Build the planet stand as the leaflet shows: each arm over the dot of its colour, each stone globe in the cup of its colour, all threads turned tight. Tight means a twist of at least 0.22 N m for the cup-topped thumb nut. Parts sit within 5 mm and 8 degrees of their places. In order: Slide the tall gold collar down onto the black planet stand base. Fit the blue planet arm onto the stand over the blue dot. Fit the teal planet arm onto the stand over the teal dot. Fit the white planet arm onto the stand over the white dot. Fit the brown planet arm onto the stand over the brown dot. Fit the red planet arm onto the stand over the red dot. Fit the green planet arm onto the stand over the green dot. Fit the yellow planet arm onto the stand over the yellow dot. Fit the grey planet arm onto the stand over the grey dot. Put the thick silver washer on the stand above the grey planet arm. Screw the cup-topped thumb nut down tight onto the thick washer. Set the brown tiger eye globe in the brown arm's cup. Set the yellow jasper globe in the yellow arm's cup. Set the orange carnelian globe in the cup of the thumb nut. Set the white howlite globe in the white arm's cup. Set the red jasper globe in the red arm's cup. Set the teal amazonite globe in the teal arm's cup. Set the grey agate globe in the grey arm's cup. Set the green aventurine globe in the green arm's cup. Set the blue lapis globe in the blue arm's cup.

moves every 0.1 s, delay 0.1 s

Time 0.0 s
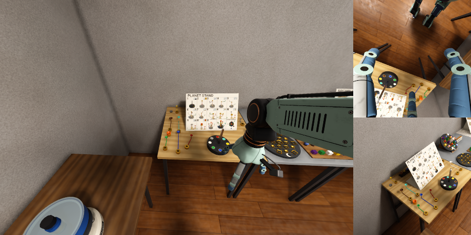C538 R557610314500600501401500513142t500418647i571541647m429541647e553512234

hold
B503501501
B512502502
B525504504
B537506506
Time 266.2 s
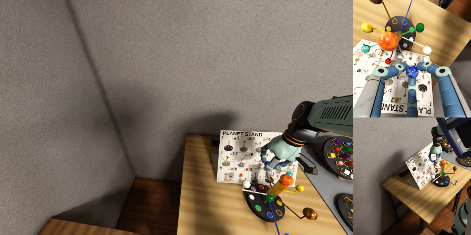C538 R593617322495600504405494530024t500481647i517510646m483510646e562516250

B494505500
Rm505496498
Ri497498499m504497499
hold
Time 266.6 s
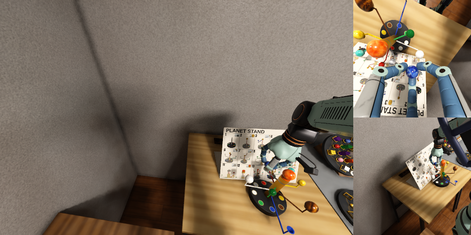C538 R593617322495600504405494530024t500481647i517509646m483510646e561516249

hold
hold
hold
hold
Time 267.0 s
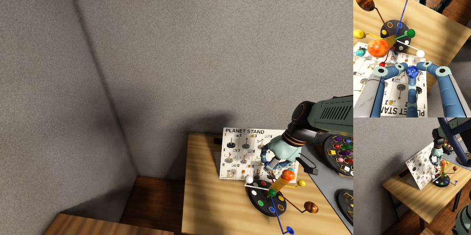C538 R593617322495600504405494530024t500481647i518510646m483510647e561516250

hold
R503504486500503500500
R508509471499508499500
R512514457498514499500
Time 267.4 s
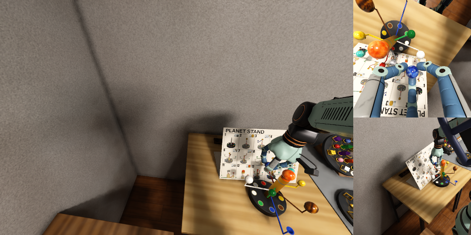C538 R593618319495600504405494532024t500481647i518510646m483510647e561516248

R515519449497520498500
R516524446497523498500i496498498m504496497
R516528447497524498500
R514531453498522498500t500505498i495498498m505495497
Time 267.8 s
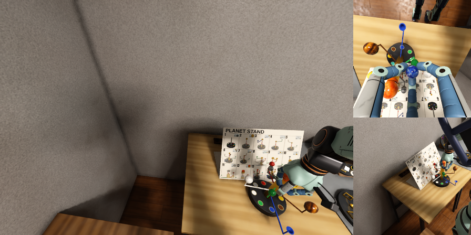C538 R600626299498600502418497556024t500481647i518510646m483510647e558514240

R512531460498519498500
R508525471498513499500m506496498
R505518481499507499500
R503509491
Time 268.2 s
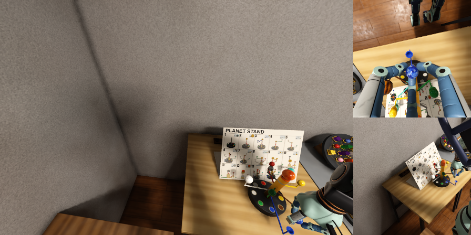C538 R605639281499600500436499577023t500481647i517510646m482510646e560514240

hold
R500500500
hold
R500502500
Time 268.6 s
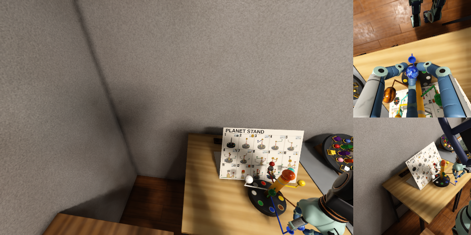C538 R605641279500600500438500578023t500481647i517510646m483510647e561514241

R500510500
R500519499
R501523500
R500523500
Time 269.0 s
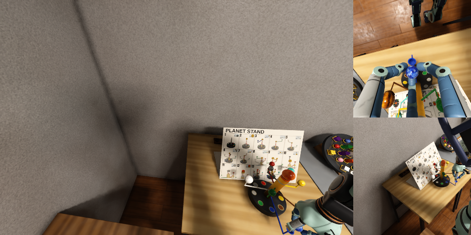C538 R606645279500600500438500578023t500481647i517510646m483510647e564515244

R500516500
R500510499
hold
R500501500
